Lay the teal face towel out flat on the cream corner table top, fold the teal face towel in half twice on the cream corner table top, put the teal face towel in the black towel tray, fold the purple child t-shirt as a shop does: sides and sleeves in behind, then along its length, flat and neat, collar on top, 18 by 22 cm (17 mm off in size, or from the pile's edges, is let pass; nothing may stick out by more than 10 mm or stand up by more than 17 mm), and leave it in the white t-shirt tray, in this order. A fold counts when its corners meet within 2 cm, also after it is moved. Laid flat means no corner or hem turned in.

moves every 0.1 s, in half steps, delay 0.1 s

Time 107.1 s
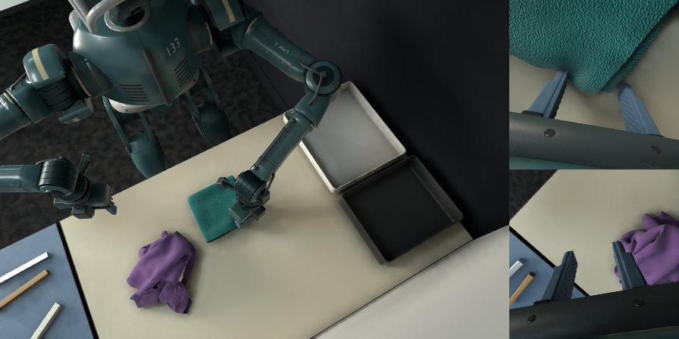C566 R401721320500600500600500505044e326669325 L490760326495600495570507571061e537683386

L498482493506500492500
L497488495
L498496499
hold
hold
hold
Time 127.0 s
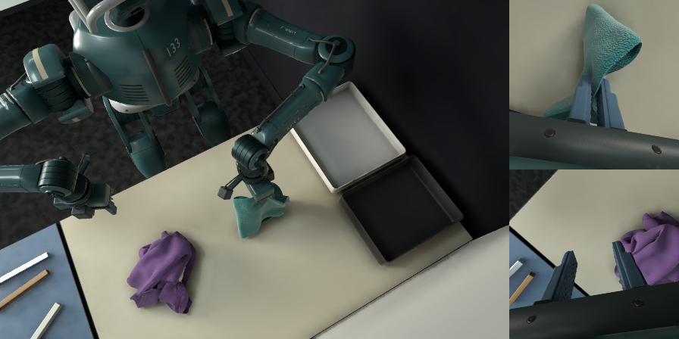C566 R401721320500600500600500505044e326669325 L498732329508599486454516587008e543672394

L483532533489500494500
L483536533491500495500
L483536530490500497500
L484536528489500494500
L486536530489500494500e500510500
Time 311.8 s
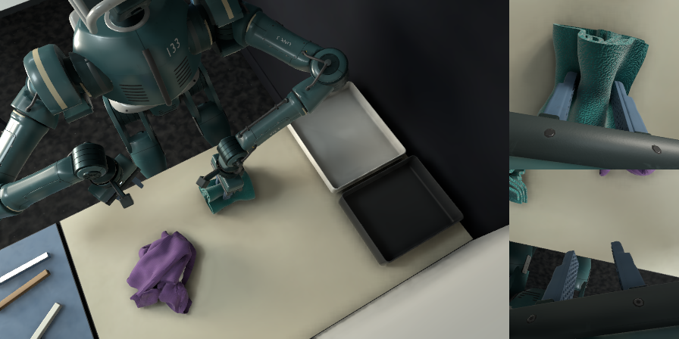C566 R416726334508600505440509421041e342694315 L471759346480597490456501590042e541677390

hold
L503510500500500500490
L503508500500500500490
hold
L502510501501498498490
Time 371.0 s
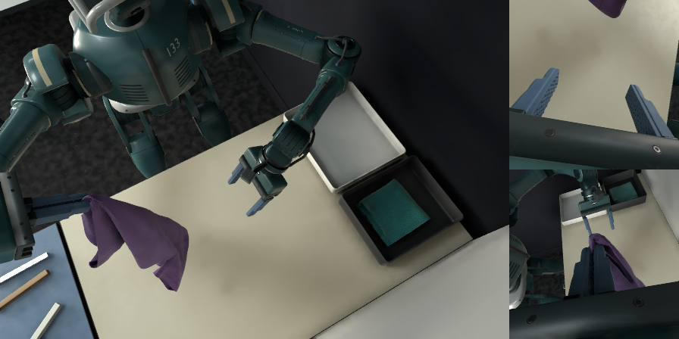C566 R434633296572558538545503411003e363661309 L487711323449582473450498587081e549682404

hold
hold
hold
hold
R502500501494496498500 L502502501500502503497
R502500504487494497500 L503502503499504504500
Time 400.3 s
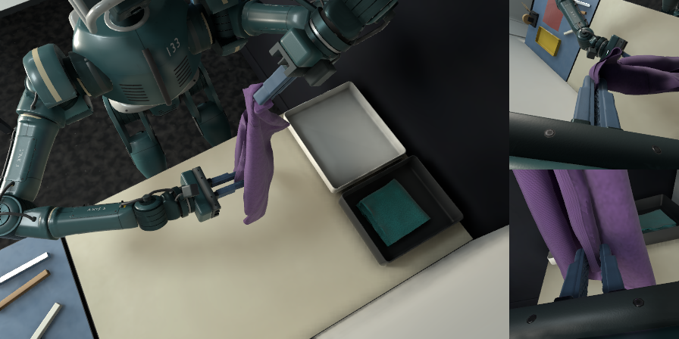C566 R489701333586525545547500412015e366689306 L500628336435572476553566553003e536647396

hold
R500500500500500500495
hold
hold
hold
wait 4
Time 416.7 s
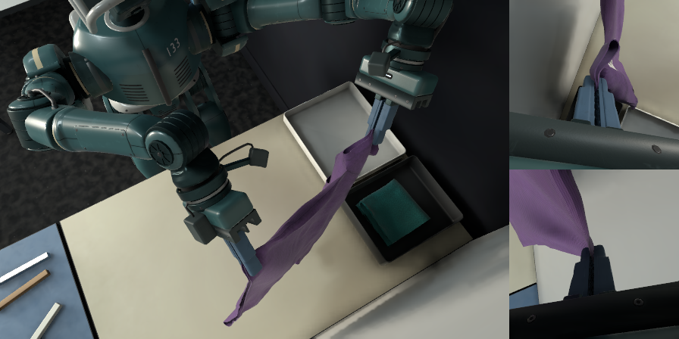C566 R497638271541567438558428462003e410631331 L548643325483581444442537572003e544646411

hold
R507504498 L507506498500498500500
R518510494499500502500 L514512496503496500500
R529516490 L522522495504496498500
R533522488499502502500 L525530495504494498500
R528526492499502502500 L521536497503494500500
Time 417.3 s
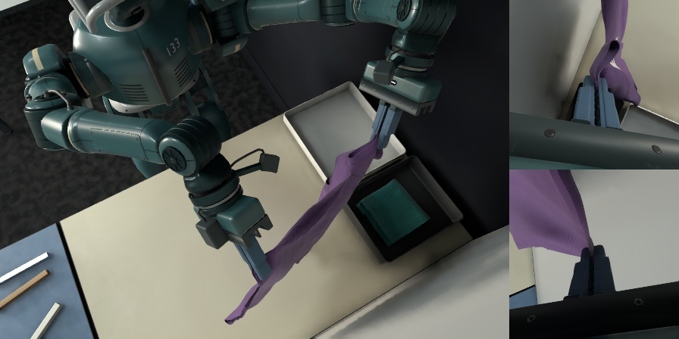C566 R502641270541567438559429462003e415634332 L552647324485583446440536572003e544647411

R518528500499502502500 L512538502501496498500
R497526510500502503500 L494532513501498498500
R479522522503500503500 L478524523
R467516527506500502500 L470516527502500501500e513510537
R465514530507500504500e449476489 L467514527
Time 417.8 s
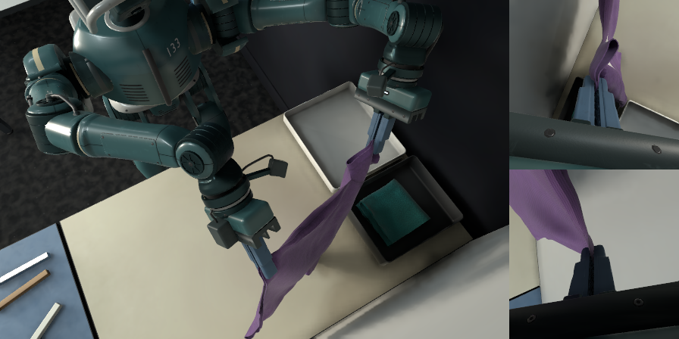C566 R502648272538568438560430461003e415635331 L551655327487584447439536570003e548653415

R467514530507500504500 L467514530502500501500
R467512530507500504500 L467512530
R466514529507498504500 L469514529502500501500
R467516527507498504500 L470516527
R469518529505500504500 L470518527502500501500
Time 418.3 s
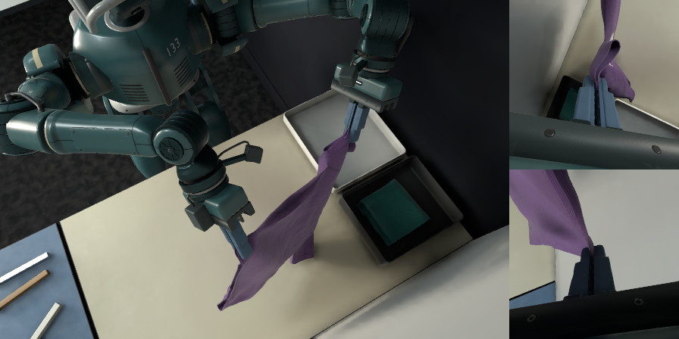C566 R492652281537573443562435457003e402630328 L542659335487584447438535571003e551656424

R471520528505500504500 L470520527503500500500
R470522527507500504500 L471522525504500498500
R468524526507500504500 L471524525504500498500
R471524525506500505500 L471524525504500498500
R473524527506500505500 L473524527504500498500
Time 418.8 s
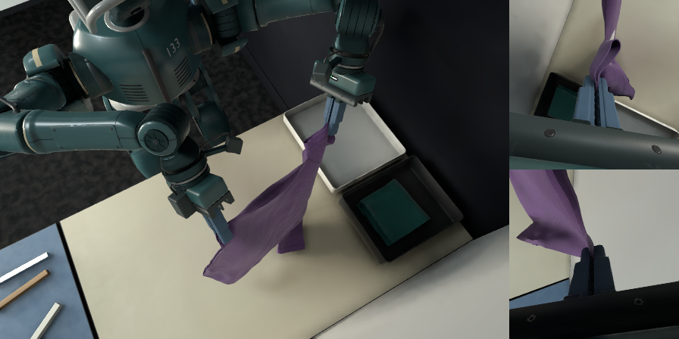C566 R484658288534577447564439453003e392628326 L534665342488585449439534571003e553659431

R471524525507500504500 L474526525504500498500
R470526524507500504500 L472526524505500497500
R471528525507500504500 L472526524505500497500
R474528525506500502500 L472526524505500497500e500500518
R472526524506500502500 L472528524504500498500
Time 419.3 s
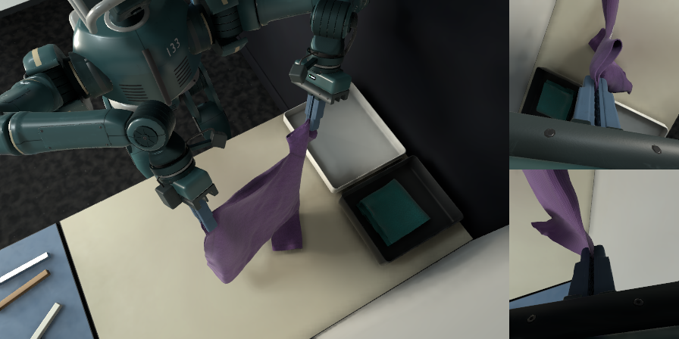C566 R476665295532582451566444449003e385628324 L526672349491588453440533573003e554661435

R472526524506500505500e477498499 L472526524504498498500
R472528524506500505500e479498501 L474528525504498498500
R472530524507500504500e478502498 L475530524504500498500
R474530522507500504500 L475530524504500498500
R475530524507498504500 L474530522505500497500
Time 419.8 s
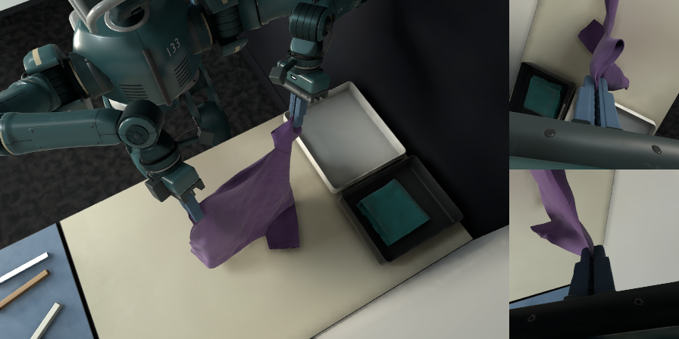C566 R468673302529585456568449446003e378629324 L519680355493589456440532573003e554662440

R475530524507500504500 L475530524505500497500
R474530522506500505500 L477530522505500497500
R474530522506500505500 L477530522
R477530522506500502500 L478530521503500497500
R480526517506500502500 L480524517503498497500
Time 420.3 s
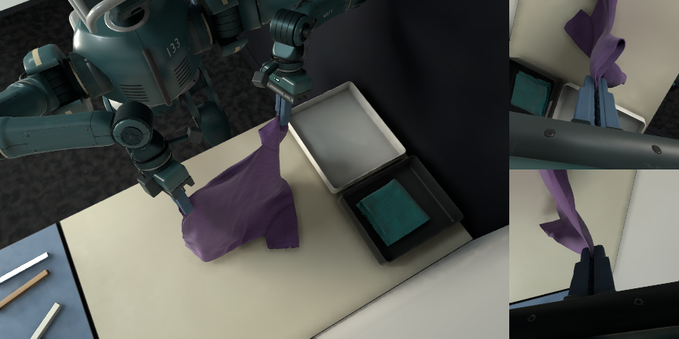C566 R461681308526588461569455444003e373631322 L512688362496591459441531574003e554664442

R487518513 L485516511
R494508508 L493510505503500500500
R499502502
L500500500
hold
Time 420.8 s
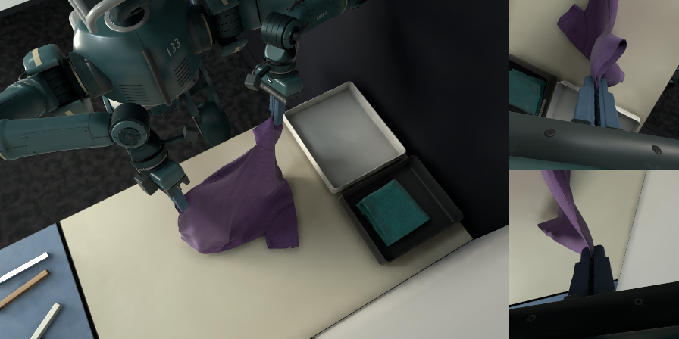C566 R459685310525589463570457443003e370632322 L510691364498592461441530574003e554665442

hold
hold
hold
hold
hold
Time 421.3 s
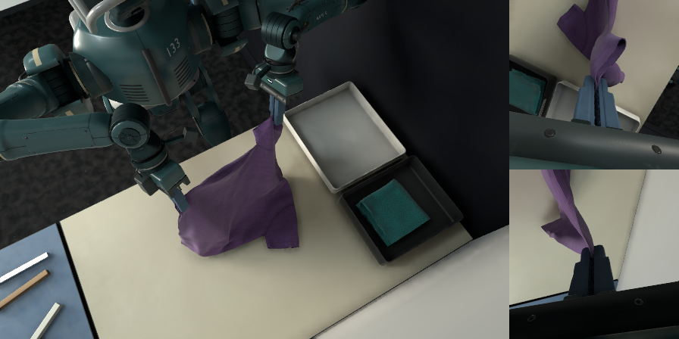C566 R459685310525589463570457443003e370632322 L510691364498592461441531575003e554665442

hold
hold
hold
hold
hold
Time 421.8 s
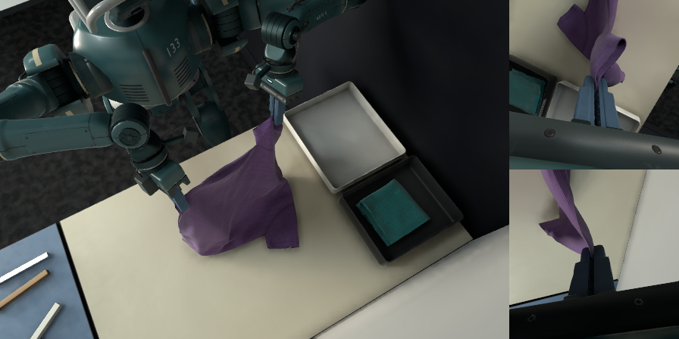C566 R459685310525589463570457443003e370632322 L510691364498592461441531575003e554664442

hold
hold
hold
hold
hold
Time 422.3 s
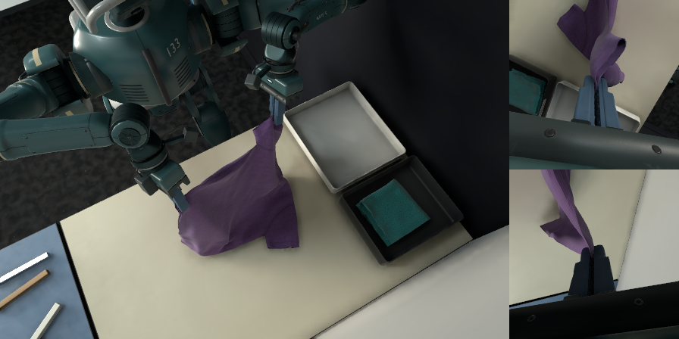C566 R459685310525589463570457443003e370632322 L510691364498592461441531575003e554664442

hold
hold
hold
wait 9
R498500496 L496500499
R495502491501500498500 L493498496501502498500
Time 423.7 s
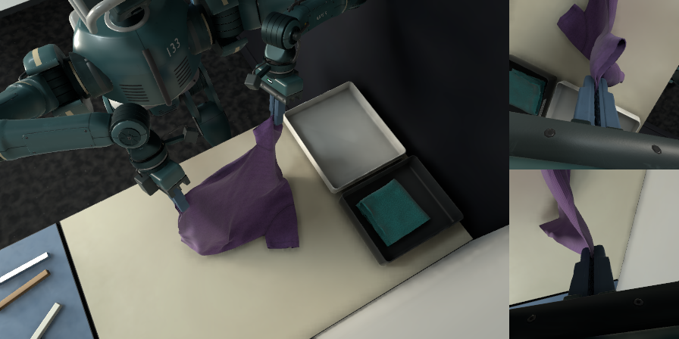C566 R459685310525589463570457443003e370632322 L510691364498592461441531575003e554664442

R490504484503502497500 L488498493503502497500
R488504480502502494500 L485498490503502497500
R488502477502500494500 L485498490503502497500
R488504477501500496500 L484498492503502497500
R488504477501502496500 L484498492503502497500
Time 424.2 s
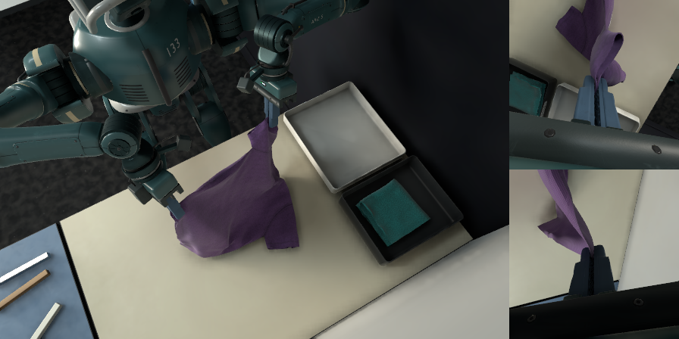C566 R457685306529589464568455442003e366635320 L506691362499593462443531576003e554662436

R488504477502502494500 L485496490503502497500
R488502477502502494500e480508499 L485496490504502495500
R487502479501502496500 L485498490
R490502484501502496500 L488498493503502497500
R495502488 L491498495
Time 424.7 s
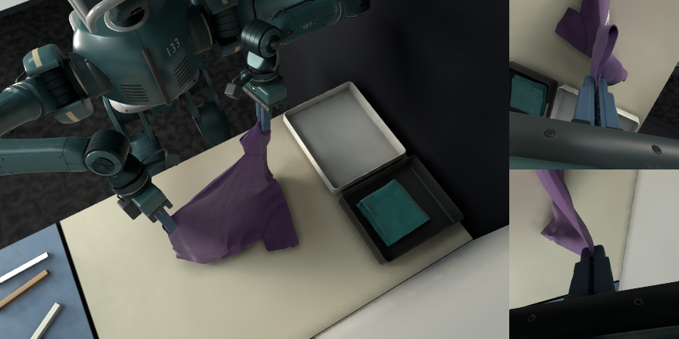C566 R453686300532588465565453440003e360638319 L502690359502594465445530578003e553659429

R498500493 L494500498
L498500499
hold
hold
hold
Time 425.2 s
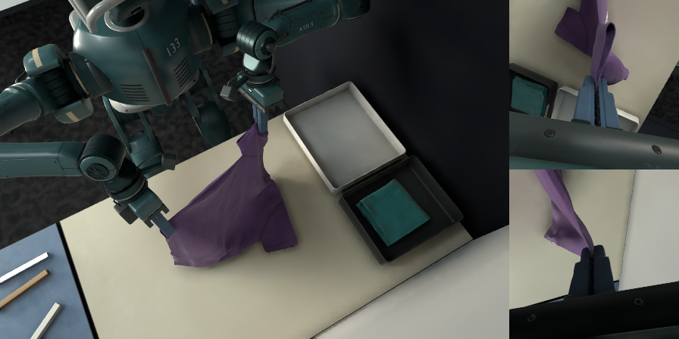C566 R453686298533588465564452440003e359639319 L500690358503594466446530579003e552658427

hold
hold
hold
hold
hold
hold
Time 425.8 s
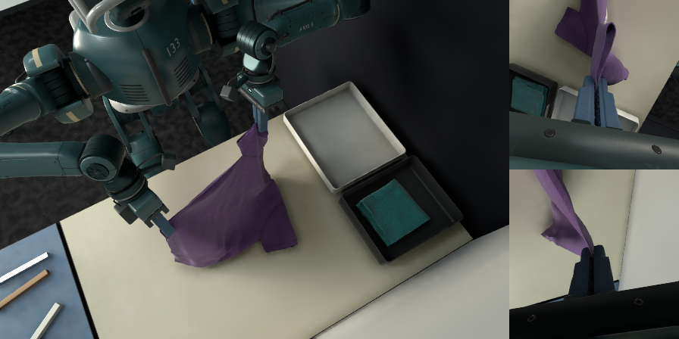C566 R453686298533588465564452440003e359639319 L500690358503594466446530579003e552658427

hold
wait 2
R493502505501500498500 L497502503502500501500
R487502510504502498500 L496504505504502501500
R482502516506504499500 L494506508506502502500
R478504521507506501500 L492508509507502504500e499494502
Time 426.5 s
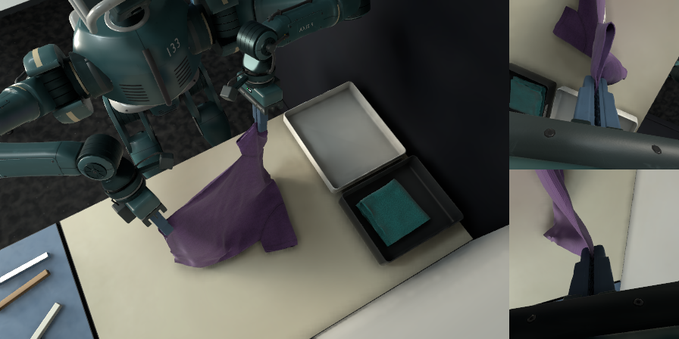C566 R451687299534588466563452439003e357639319 L500690359502594467446529579003e552658426

R475504524507506501500 L493510512509502505500
R475504524507504501500 L491510514510502503500
R477506522507504501500 L491512511509502502500
R477508522507506501500 L491512511507504504500
R477508525509506502500 L490512512507504504500
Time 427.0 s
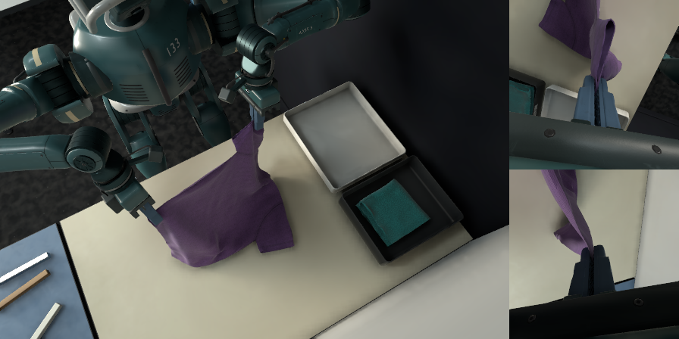C566 R445688305532590470560457433003e352640320 L498693362499597474447521582003e552657426

R478508526509506502500 L490510512507502504500
R478508526509506502500e485498509 L490512512507502504500
R478510526509504502500e485498509 L490512512507502504500
R480512525509504502500 L490512512507502504500
R480512525509506502500 L490514512507502504500
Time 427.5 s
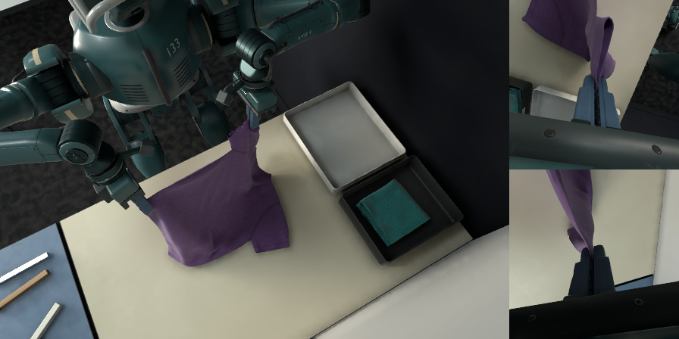C566 R439690312529593476557463427003e347641322 L495696365495598481449513585003e552659425

R480512525509506502500 L490514512507500504500
R481514526509504502500 L491512514506500505500
R482516524507504504500 L490512512506502505500
R482514524509504505500 L490514512507502504500
R486512520507504504500 L492512509506502502500
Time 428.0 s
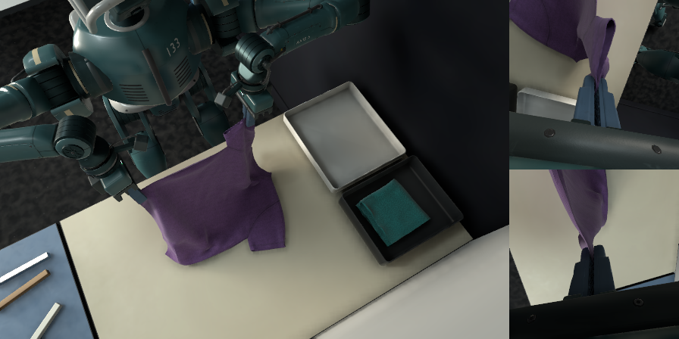C566 R433694319526595482554470421003e344643323 L492700369491599488449506586003e553660425

R491508514504504501500 L495508506504500501500
R495504509
R499502504502500501500 L499500502
R500500500
hold
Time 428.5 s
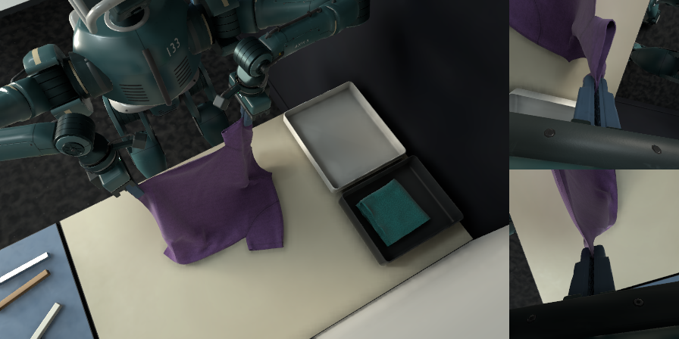C566 R431696323524596485553474419003e343643323 L491702370490599491450502586003e553661424

hold
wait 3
R495502503 L497502500
R488506508503502500500 L494504501502500501500
R481510513504502501500 L489504501
R476514516505502504500 L486506501503500500500
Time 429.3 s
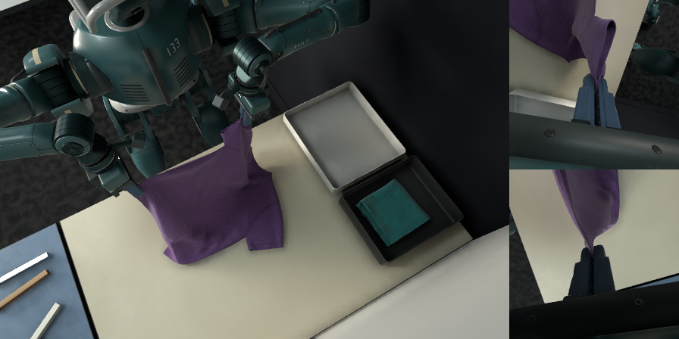C566 R430697324524596486552475419003e342644323 L490702370489599491450502586003e552661423

R475516518505504504500e484504507 L486508501504500501500
R473518517506504505500e484506507 L486508501504502501500
R474520515506502505500e485510506 L486508501504502501500
R474520515505502504500 L483508502504500501500
R477520515505502504500 L483508502504500501500
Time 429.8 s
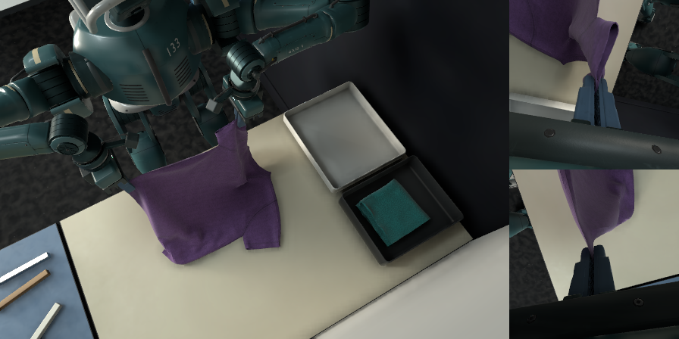C566 R423701328520597490551481416003e337646325 L487704371489599495450499587003e551660419

R477522515505502507500 L485510503504500501500
R477524512505502507500 L485510503504500501500
R477526512506502505500 L485510503506500499500
R480526512506500505500 L485510503506502499500
R481528510506500505500 L486512501504502501500
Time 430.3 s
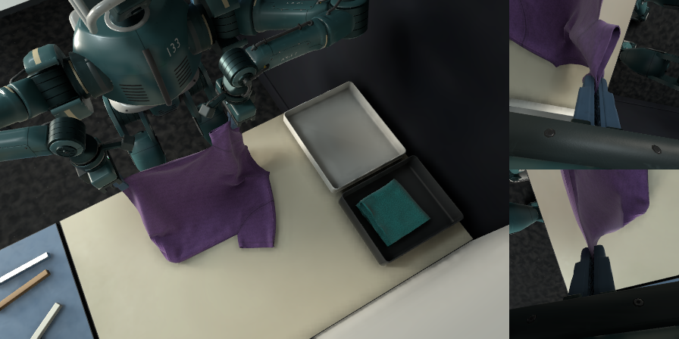C566 R416708332515599494550487414003e334650325 L482707371489599499450495587003e550660414

R482528509506502505500 L486512501504500501500
R482528509505502504500 L485510503506500502500
R484528507505500504500 L485510503506502502500
R485530509506500505500 L486512504504502501500
R486532507506500505500 L487514503504502501500
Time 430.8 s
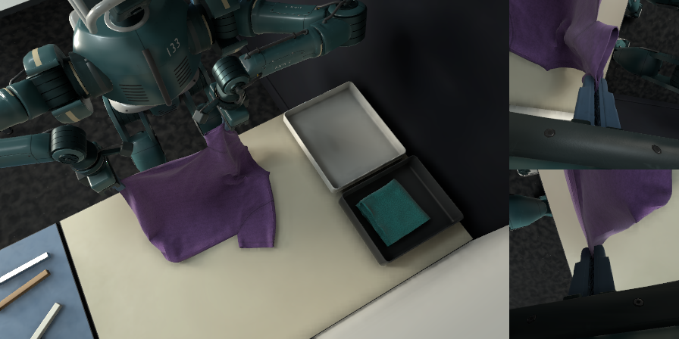C566 R411715334511599499550494414003e331655325 L478710372488599504452490587003e548660409

R488530505505500504500 L487512503506502502500
R489524504505500504500e500502500 L489510501504500501500
R493516502e500500500 L493506502503500500500
R497508500 L496502502
hold
